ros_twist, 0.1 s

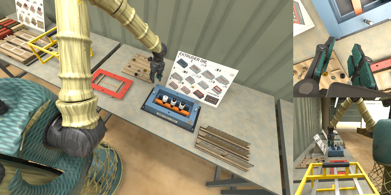R 608 -417 161, 0 -1 -100, -61 79 0, 40. Base. Camera -53 -471 863, 57 9 -82, 23 -97 5

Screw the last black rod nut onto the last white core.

twist: {linear: {x: 0.133, y: 0.191, z: -0.064}, angular: {x: -0.03, y: 0.03, z: 1.75}}
gripper: {position: 0.042}
cmd_vel: {linear: {x: 0.000, y: 0.000}, angular: {z: 0.00}}
